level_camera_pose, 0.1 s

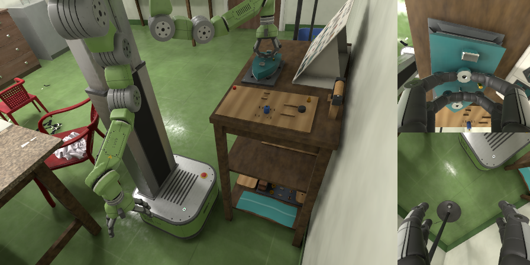R -359 793 432, 0 100 0, 90 0 44, 126, tips 18 -74 147, 18 74 147, -18 74 147, -18 -74 147. L 247 558 1083, -1 97 -23, 95 -6 -30, 19, tips 19 18 131, 18 -18 131, -18 -5 127, -18 5 127. Base. Camera 1483, -9 67 73, 99 14 0
R410698358500600500590500544126t500500500i500500500m500500500r500500500 L562640521499597477595494470019t500500500i500500500m500500500r500500500 B500500500

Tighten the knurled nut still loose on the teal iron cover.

L560640521492597478580493440004t500481487i500530480m500519486r500481486
